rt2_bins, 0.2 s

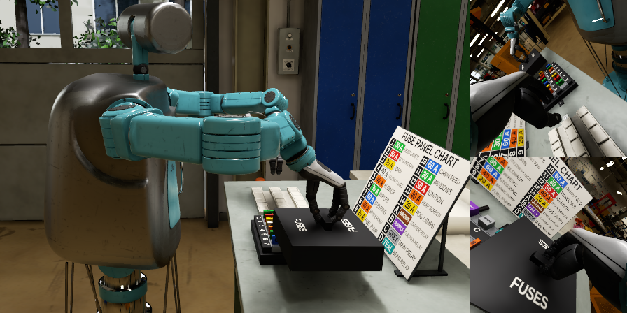R 481 -201 154, 0 0 -100, 100 1 0, 11, tips 15 34 124, 21 60 126, 4 61 125. L 424 233 148, 0 -9 -100, -1 100 -9, 35, tips 15 -22 124, 21 -71 125, 5 -72 125. Base. Camera 219 -1284 559, 6 97 -24, 100 -6 1

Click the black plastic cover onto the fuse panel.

0 128 166 128 128 128 128 255 128 128 128 128 128 128 128 127 128 128 128 128 128 128 128 163 128 128 128 128 128 128 128 128 128 128 128 128
